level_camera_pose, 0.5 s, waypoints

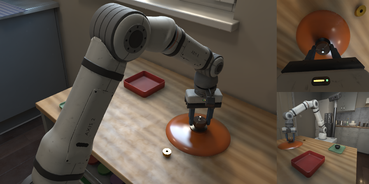R 214 589 726, 1 100 1, -100 1 -5, 48. Base. Camera 1404, 0 54 84, 100 0 0
R554647431501600501400501495048 B500500500

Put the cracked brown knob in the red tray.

R554641432501600501400501495035
